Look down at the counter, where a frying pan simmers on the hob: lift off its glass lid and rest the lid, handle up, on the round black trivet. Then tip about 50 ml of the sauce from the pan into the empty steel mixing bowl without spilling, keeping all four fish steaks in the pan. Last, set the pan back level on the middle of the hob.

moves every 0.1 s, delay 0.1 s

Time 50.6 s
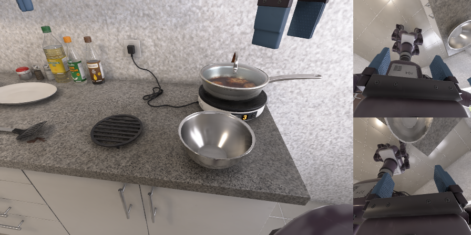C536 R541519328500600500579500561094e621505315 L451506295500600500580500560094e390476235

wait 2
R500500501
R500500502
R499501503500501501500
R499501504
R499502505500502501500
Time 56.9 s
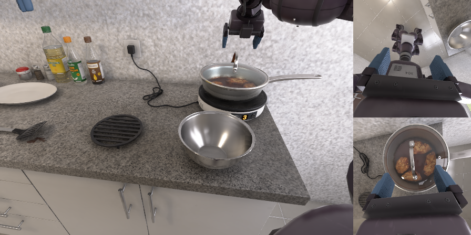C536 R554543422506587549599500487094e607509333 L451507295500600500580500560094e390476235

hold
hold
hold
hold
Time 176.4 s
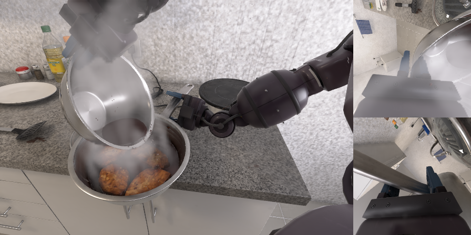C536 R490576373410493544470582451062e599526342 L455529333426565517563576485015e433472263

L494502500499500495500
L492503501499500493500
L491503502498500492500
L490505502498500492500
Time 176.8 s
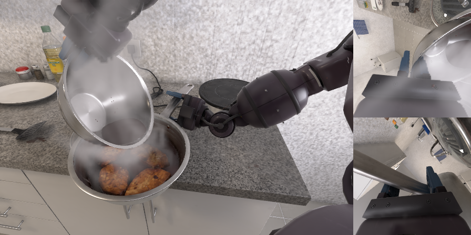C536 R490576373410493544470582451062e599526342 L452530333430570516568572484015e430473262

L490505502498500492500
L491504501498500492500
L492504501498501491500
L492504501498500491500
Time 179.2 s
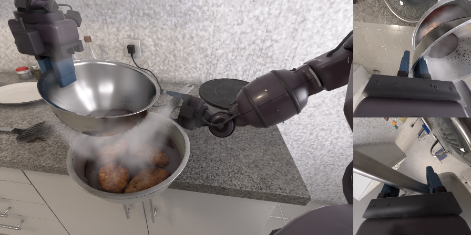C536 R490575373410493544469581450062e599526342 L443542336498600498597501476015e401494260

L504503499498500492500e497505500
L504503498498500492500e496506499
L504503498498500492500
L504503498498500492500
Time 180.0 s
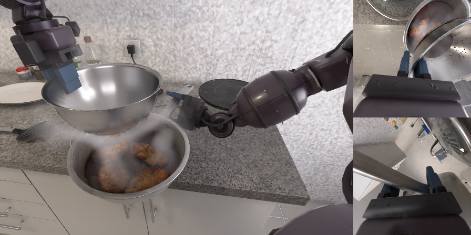C536 R490576374410493544469581450062e599526342 L445546335518598493595481476015e397501260

hold
L501499499
L500499498500500499500
hold
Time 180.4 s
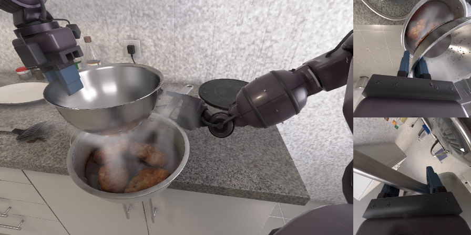C536 R490576374411493544469581450062e598526342 L445547335520598492595478476015e396502261

hold
L501498500
hold
hold
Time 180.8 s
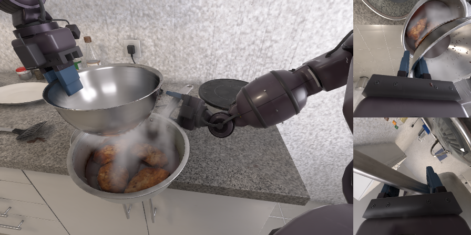C536 R490576374411493544469581450062e598526342 L445547335521598492595478476015e396502261

hold
hold
hold
hold
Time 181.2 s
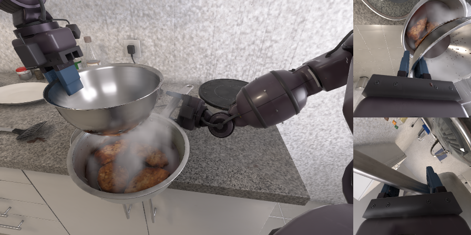C536 R490576374410493544469581450062e598526343 L445547335521598492595478476015e396502261

hold
hold
hold
hold
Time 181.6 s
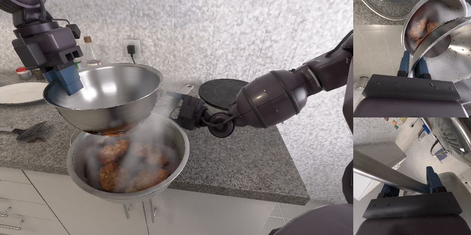C536 R490576374410493544469581450062e598526343 L445547335521598492595478476015e396502261

hold
hold
hold
hold
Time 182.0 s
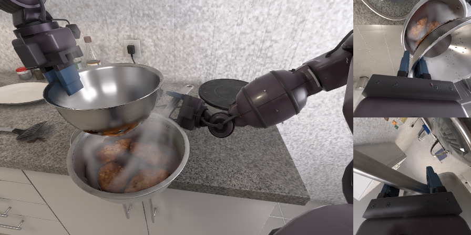C536 R490576374410493544469581450062e598526343 L445547335521598492595478476015e396502261

hold
hold
hold
hold
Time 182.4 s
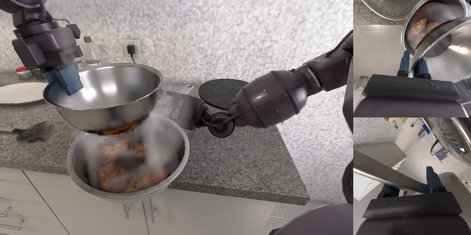C536 R490576374410493544469581450062e598526343 L445547335521598492595478476015e396502261

hold
hold
hold
hold
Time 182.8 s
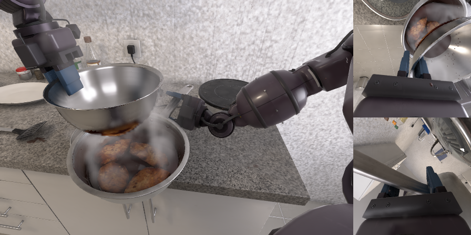C536 R490576374410493544469581450062e598526343 L445547335521598492595478476015e396502261

hold
hold
hold
hold
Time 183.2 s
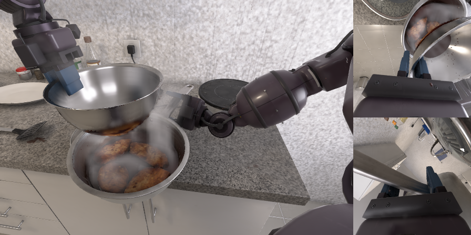C536 R490576374410493544469581450062e598526343 L445547335521598492595478476015e396502261

hold
hold
hold
hold
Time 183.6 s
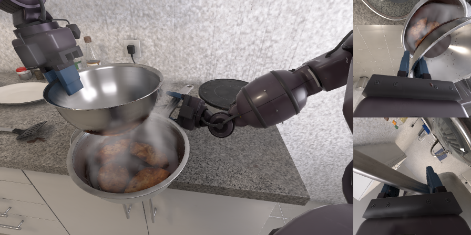C536 R490576374410493544469581450062e598526343 L445547335521598492595478476015e396502261

hold
hold
hold
hold
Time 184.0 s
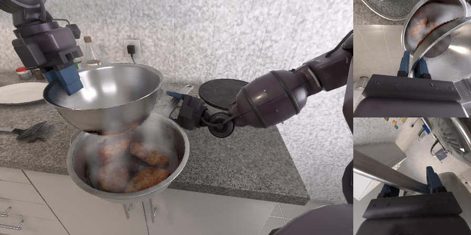C536 R490576374410493544469581450062e598526343 L445547335521598492595478476015e396502261

hold
hold
R502496500
R506496501493501504500
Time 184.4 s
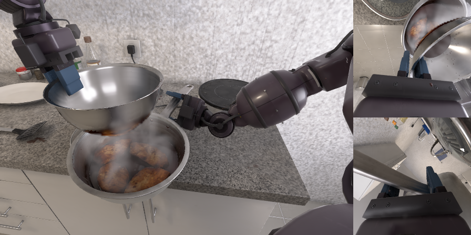C536 R490576374410493544469581450062e598526343 L445547335521598492595478476015e396502261

R512495504493502504500
R517495507493503504500
R524494510493504504500
R529493512493505504500
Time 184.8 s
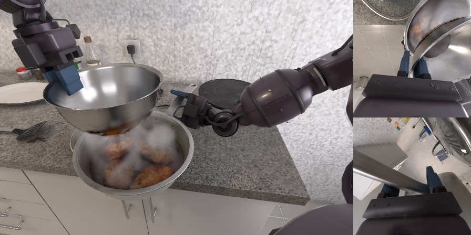C536 R494575375411493546468581450062e601524341 L445547335521598493595478476015e396502261

R534492514494506504500
R536492515494506504500
R537492516494506504500
R537492516493506504500
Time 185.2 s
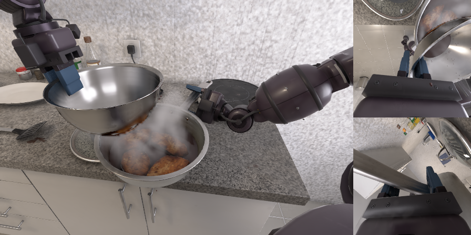C536 R507573381414492551465581453062e607520335 L445547335521598493595478476015e396502261

R537492516494507505500
R538492516494507505500
R538492516494507505500
R538492516494507505500
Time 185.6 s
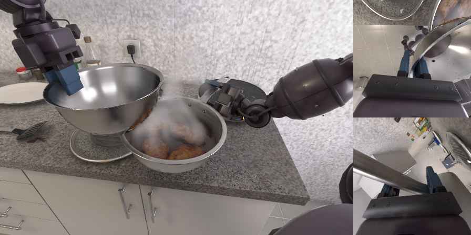C536 R522571388419492558461581456062e613515329 L445547335521598493595478476015e396502261

R537492516494508505500
R537492517494507505500
R537493517494508505500
R535493516495508505500
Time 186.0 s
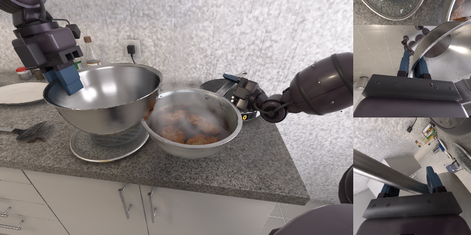C536 R538569394424493565457581459062e616510324 L445547335521598492595478476015e396502261

R523494511495506505500 Le498505501
Le496511501
R499497500494500506500 Le495516502
R505495503494503507500 L501499498e497516503
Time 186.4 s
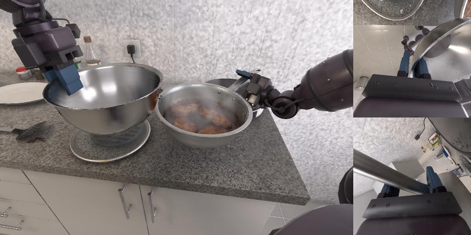C536 R547568399428493570456581463062e617508321 L445546335521598492595478476015e396504261

R519494509493506508500 L504500498500499499500e498513503
R533493516493509508500 L509502499500497499500e501509504
R538494519494510506500 L515505499499495499500
R537494521496512505500 L522508500499493499500
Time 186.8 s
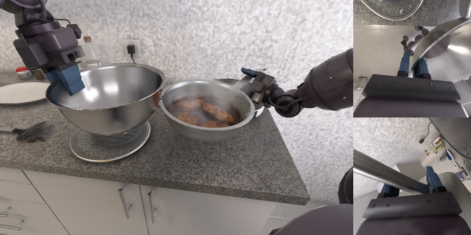C536 R554567403434492575451580465062e618507320 L447547335521598493595478478015e395509262

R535495519496512506500 L528510500500490499500
R533495518495512507500 L532511499500489499500
R531495518495511507500 L534512499500488498500
R531494518496511507500 L535513500500488498500
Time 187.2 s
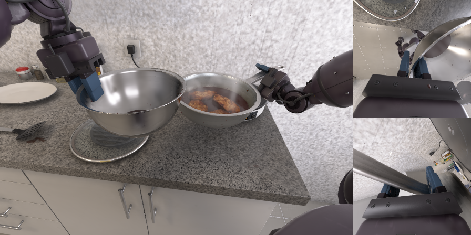C536 R569566411448492585447581475062e618506319 L457551335521598496597478491015e398510265

R529495517497511507500 L535513500500488499500
R528495517496511508500 L535513500500488499500
R528495516497511508500 L536513499500488499500
R529495516497511508500 L535513500500488499500
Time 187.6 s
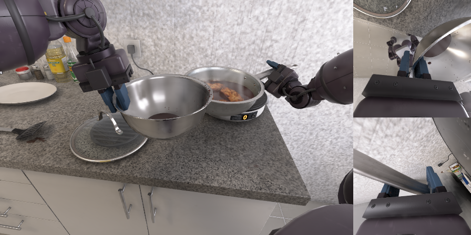C536 R581566419463492593443581484062e618507320 L471557336522598499597478508015e404511269

R528496516497511508500 L535513500500488499500
R528496517498511507500 L535513500500488499500e522498510
R528495516498511508500 L534515499500488499500e522499510
R526495514498510508500 L532517500501489499500
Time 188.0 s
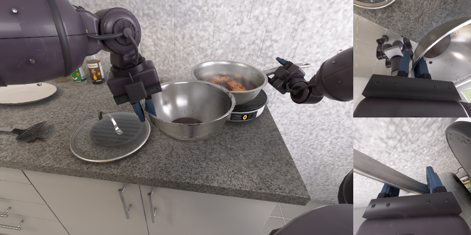C536 R592565426480492598441581495062e617508321 L486564336522598503594478525015e413511274

R522495512499508509500 L528520500501491499500
R516495509499506508500 L524521500501493498500
R511495506499504508500 L520523500500494498500
R506494502500502508500 L517524499500495499500
